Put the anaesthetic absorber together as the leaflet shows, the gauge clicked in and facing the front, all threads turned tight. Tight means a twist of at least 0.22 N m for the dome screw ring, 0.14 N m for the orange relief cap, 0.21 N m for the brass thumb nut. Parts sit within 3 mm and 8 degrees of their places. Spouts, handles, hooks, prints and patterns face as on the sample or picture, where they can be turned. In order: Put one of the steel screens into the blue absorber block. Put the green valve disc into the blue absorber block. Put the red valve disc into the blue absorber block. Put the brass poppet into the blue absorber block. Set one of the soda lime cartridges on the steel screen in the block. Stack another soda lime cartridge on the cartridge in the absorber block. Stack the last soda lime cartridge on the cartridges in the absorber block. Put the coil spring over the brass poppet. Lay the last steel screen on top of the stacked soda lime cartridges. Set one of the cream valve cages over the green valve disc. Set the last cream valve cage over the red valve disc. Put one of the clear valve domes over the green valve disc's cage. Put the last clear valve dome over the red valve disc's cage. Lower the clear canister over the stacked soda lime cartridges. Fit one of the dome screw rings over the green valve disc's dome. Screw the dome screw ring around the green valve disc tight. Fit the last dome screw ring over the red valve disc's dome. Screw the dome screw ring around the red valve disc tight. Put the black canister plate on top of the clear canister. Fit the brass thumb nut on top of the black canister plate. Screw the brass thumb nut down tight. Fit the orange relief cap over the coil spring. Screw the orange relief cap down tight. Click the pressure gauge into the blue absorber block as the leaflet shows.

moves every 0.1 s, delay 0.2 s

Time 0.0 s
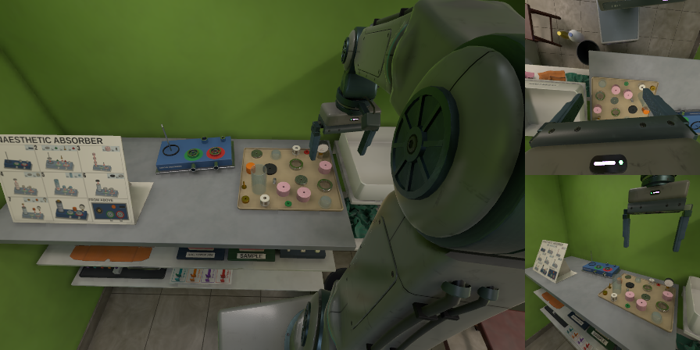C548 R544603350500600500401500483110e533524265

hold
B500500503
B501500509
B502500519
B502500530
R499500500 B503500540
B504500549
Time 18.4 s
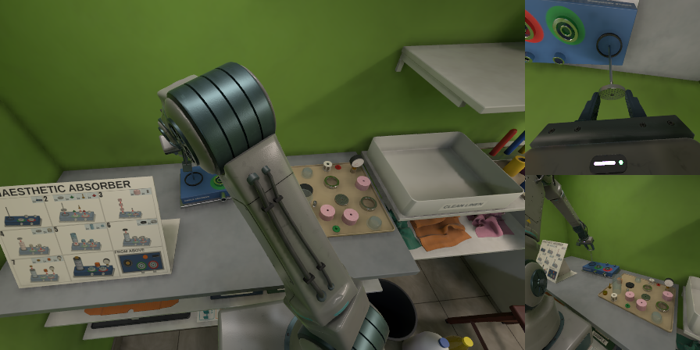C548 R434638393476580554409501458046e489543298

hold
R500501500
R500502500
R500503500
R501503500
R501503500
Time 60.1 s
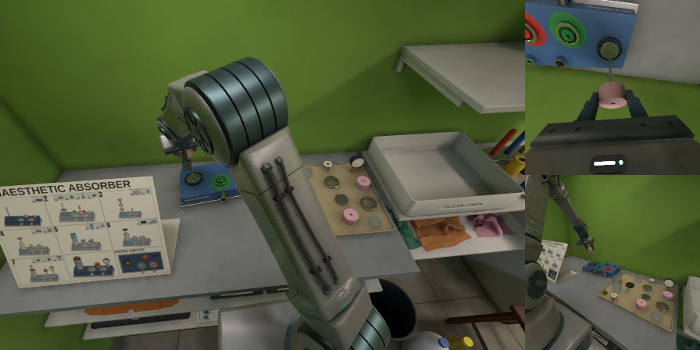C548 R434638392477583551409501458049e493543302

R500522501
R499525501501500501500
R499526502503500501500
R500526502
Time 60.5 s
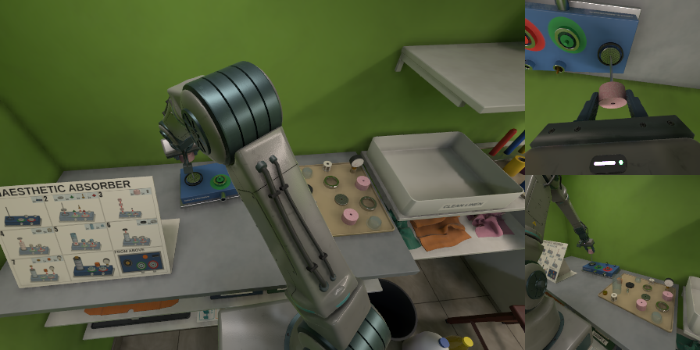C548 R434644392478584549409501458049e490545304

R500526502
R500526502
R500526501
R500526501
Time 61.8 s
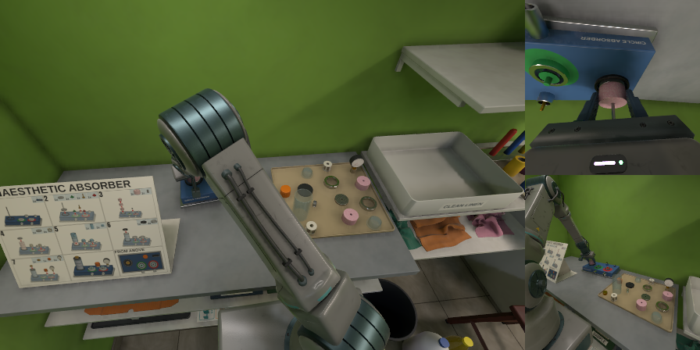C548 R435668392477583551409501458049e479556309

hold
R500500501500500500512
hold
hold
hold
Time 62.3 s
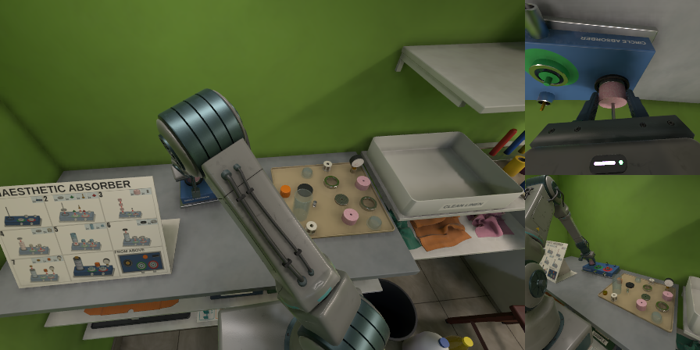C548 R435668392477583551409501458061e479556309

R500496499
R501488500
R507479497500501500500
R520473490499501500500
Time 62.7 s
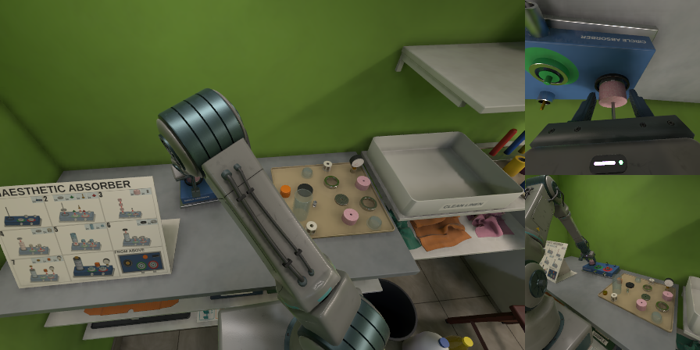C548 R435667392477583551409501458061e480556309

R533471483497501499500
R543473478495501498500
R548477475494501498500
R550480473494501498500
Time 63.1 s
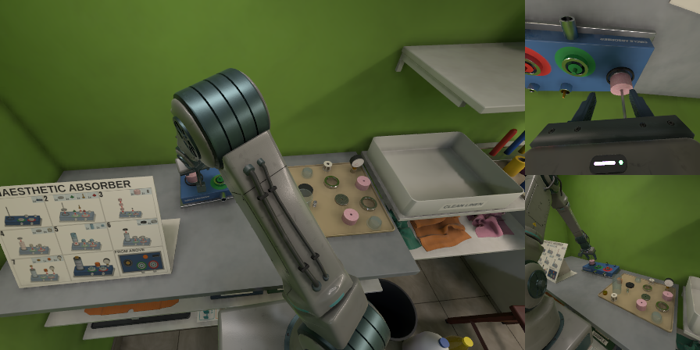C548 R444656388478584550409501459061e488547305

R550482473493502497500
R551484472493502497500
R551485473493502497500
R553487474493502497500
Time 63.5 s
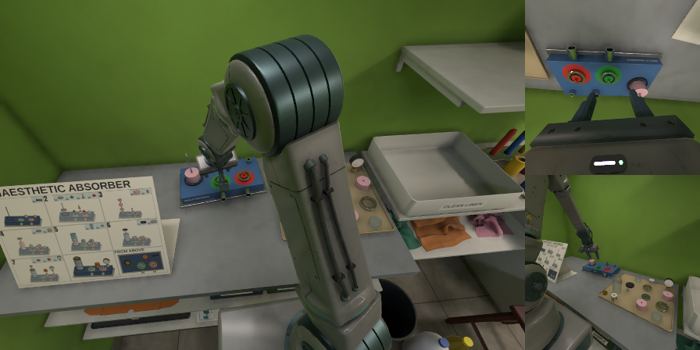C548 R464648377482589543408501461061e505536298

R554490476493501497500
R555493478493501497500
R557496481493502498500
R557498483493502498500
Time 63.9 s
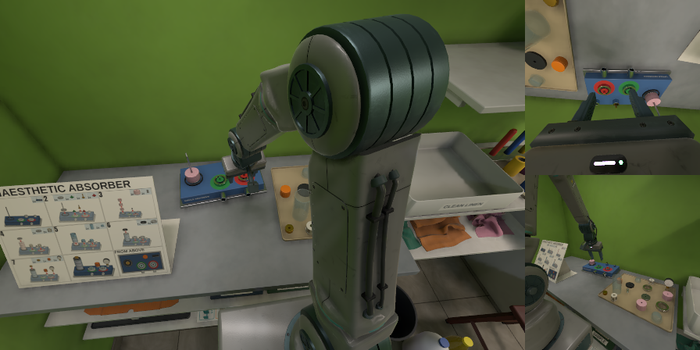C548 R486643367487593535407501462061e520529290

R558501485493502498500
R558504487493501497500
R558508490493502497500
R558511493493502497500
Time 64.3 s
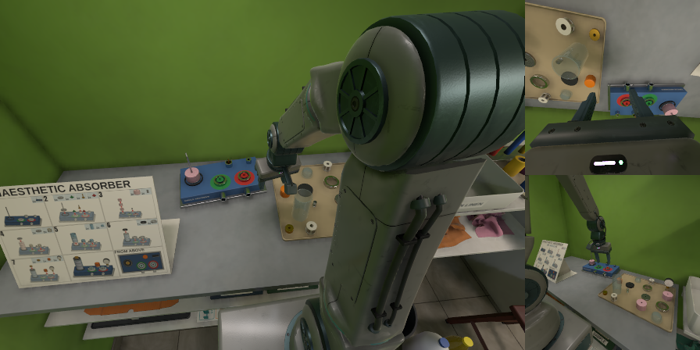C548 R510643361490596526406500465061e529526283

R558513494493502497500
R558515496493502498500
R557517498493501498500
R556519499493501498500
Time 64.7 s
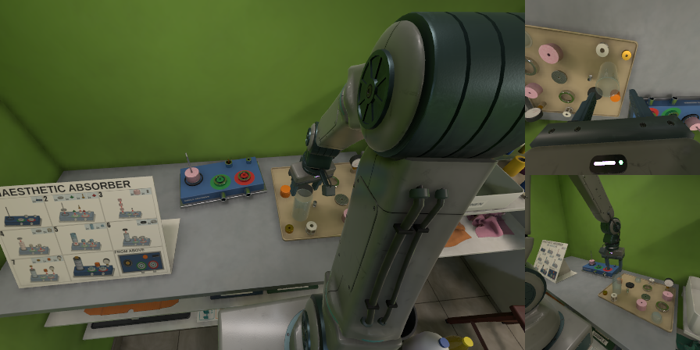C548 R533647358494598517406500467061e533527285

R555522499493502497500
R553525498493502497500
R551529499494502498500
R545534499495501498500
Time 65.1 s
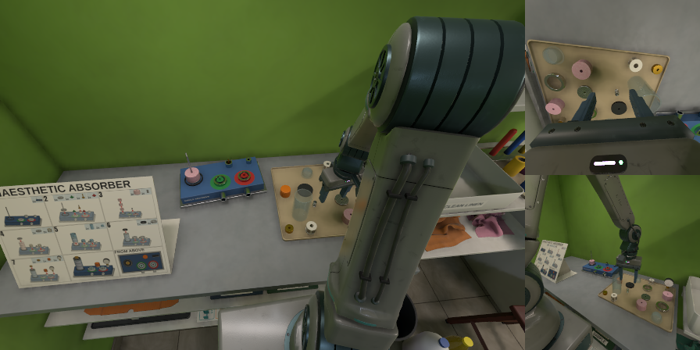C548 R556656358497600507405500469061e540530296

R536535499496501498500
R521531500
R509522501
R502512500
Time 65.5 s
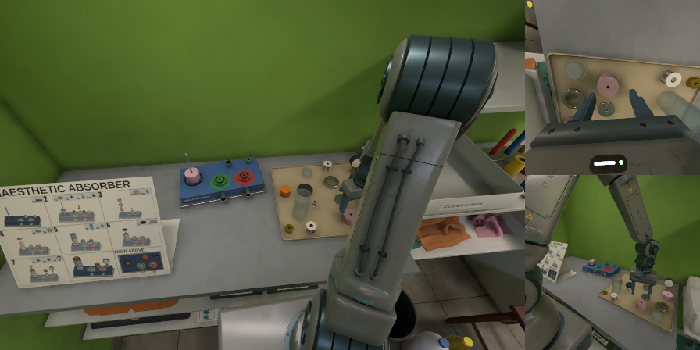C548 R573669358500600500404500470061e548538310

hold
hold
R500499500
hold
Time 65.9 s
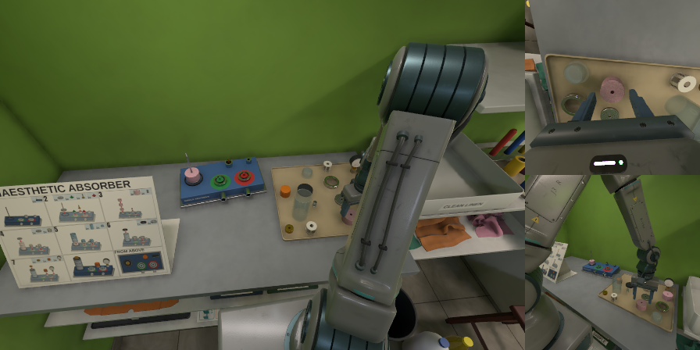C548 R574674358500600500404500471061e551542314

R500500500
R500505500
R500511500
R501515500
R501515500
R500510500
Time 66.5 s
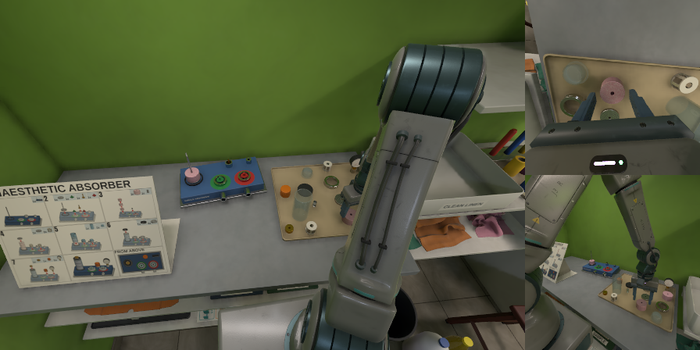C548 R574676358500600500404500470061e551543316

hold
hold
hold
R500500500500500500460
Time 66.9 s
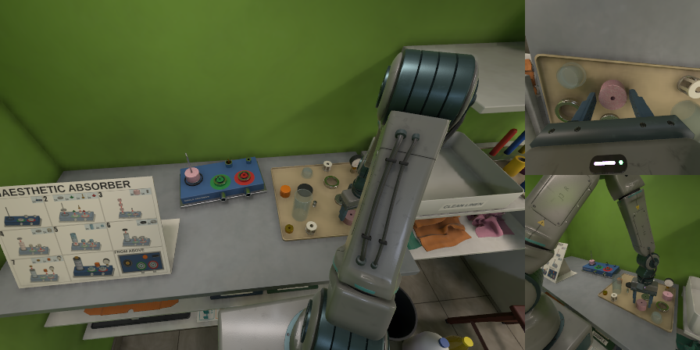C548 R574680358500600500404500470061e553545318

R500500500500500500460
R500500500500500500460
R501500500500500500490
R501500500500500500490
R500492500500500500490
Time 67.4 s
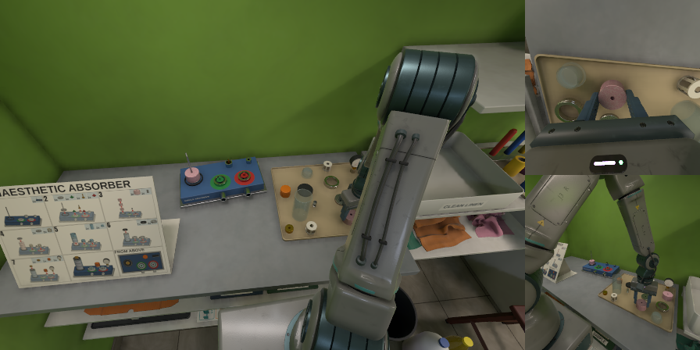C548 R574680358500600500404500470049e553545318

R498482500
R492468501
R485458503
R474454507
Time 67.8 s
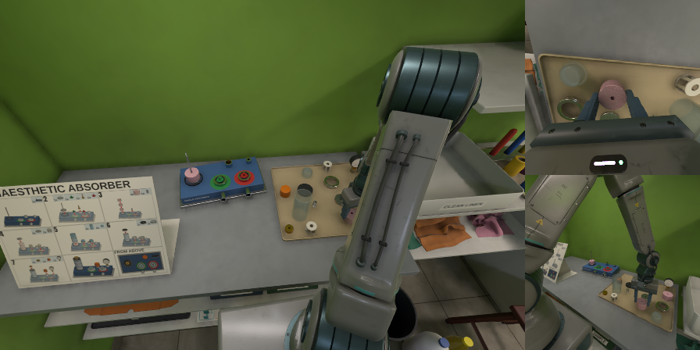C548 R574677358500600500404500470049e552543316

R465456509
R458462511
R455467512500501500500
R452473513
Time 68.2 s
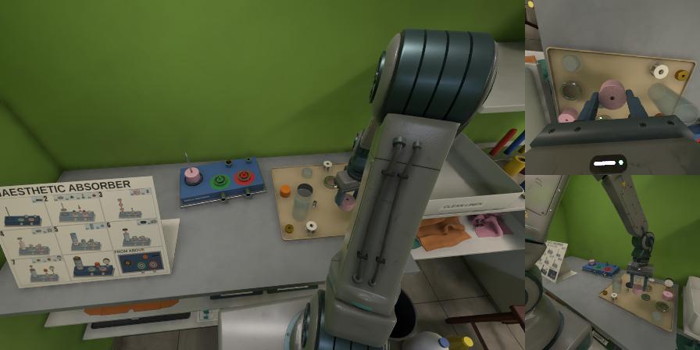C548 R565659360500600500404500471049e543535305

R449477513
R447481513499500501500
R446483514
R446486515
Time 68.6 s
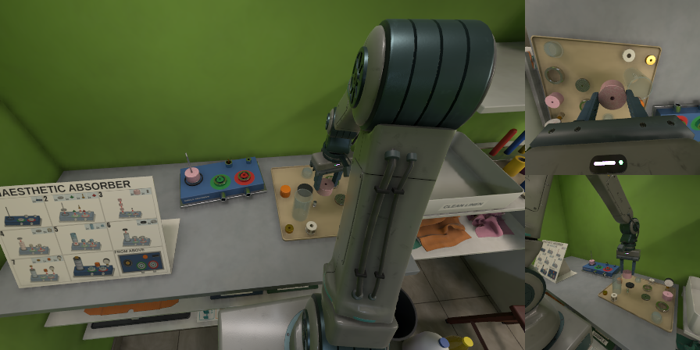C548 R545647365501600500404501472049e535531298

R445488515
R445489514500501500500
R445490514
R445491514
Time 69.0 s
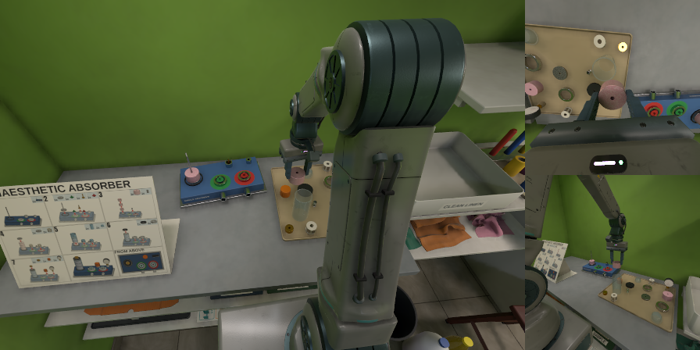C548 R523641370500600500404500472049e528532299

R445492515
R445493515
R445493514
R445493514500501501500
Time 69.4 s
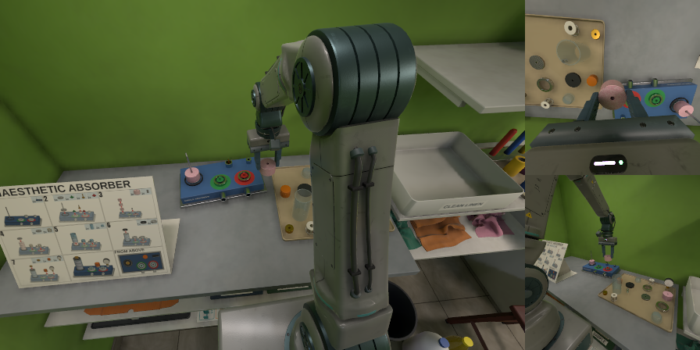C548 R500637376501600500404501473049e521534303

R444494514
R444495515
R444495515
R445495515
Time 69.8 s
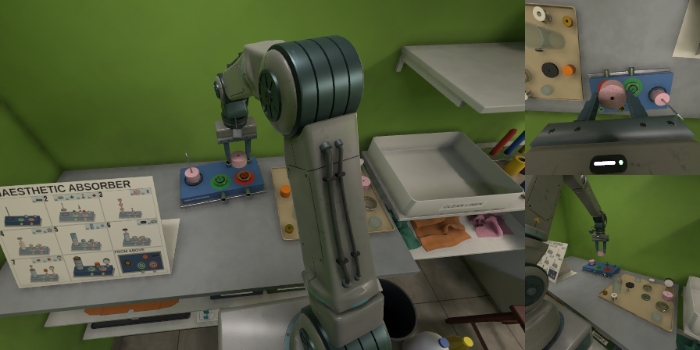C548 R477635381500600499404500473049e512539309

R445495514
R446496514
R448498514501501500500
R457500511
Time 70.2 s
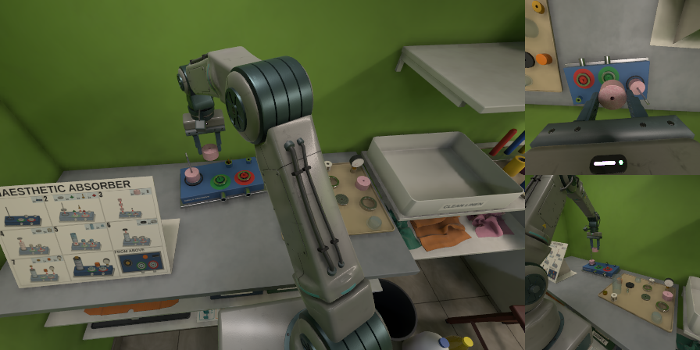C548 R454633387500600499404500473049e500548316

R469503508
R484502504
R495501502500500501500
hold
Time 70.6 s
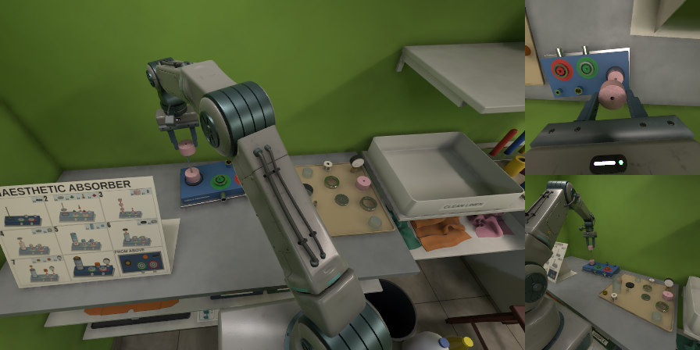C548 R436633391501600500403501474049e490560322

hold
hold
R500501501
R500503501501500499500
R500505501
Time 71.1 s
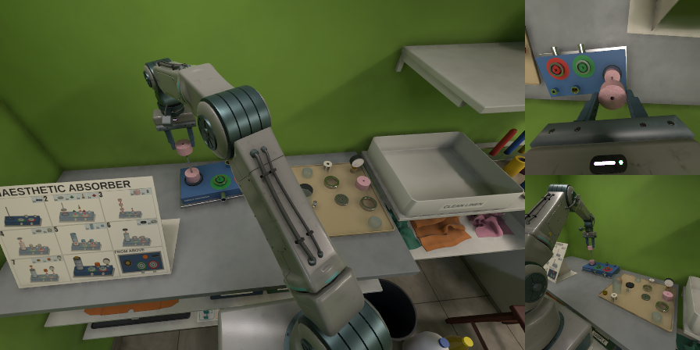C548 R435633392500600500403500474049e489561323

R500504500
R501503500
R501503500
R500503500
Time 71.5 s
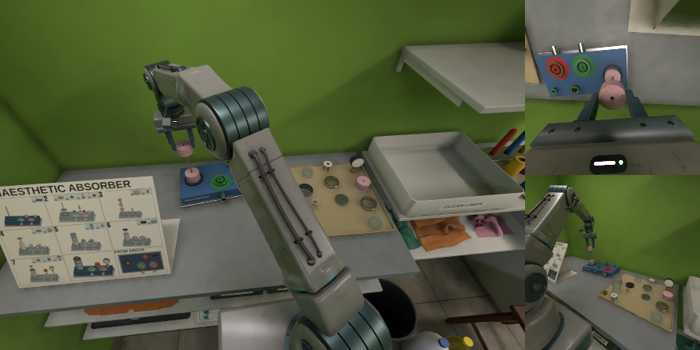C548 R435635392501600501403501474049e488561323

R500502500
R500502500
R500502500
hold
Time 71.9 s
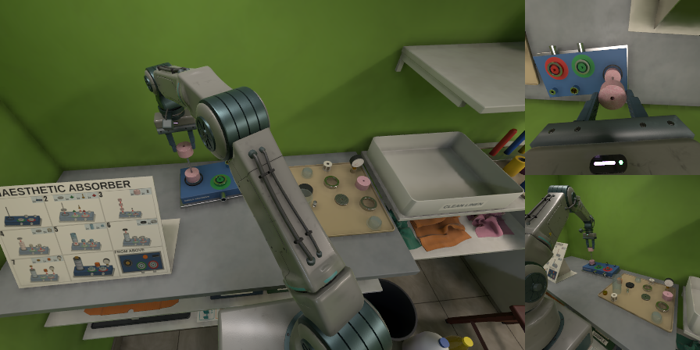C548 R435636392501600501403501474049e488561323

hold
hold
R501504500498500500500
R500509501497500499500
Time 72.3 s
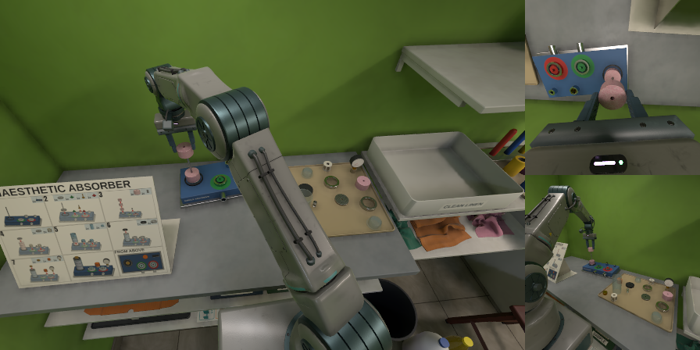C548 R435637392501600501403501474049e488562323

R500516501
R500520500
R501522500501500501500
R500523501503500501500
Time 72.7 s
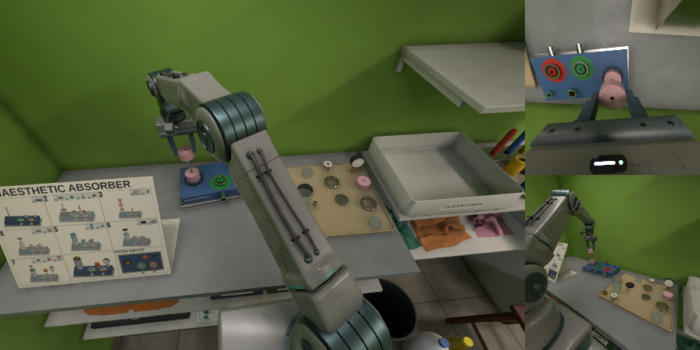C548 R435641392502600498403501474049e487564325

R500523501
R500523501
R501523501
R501522501
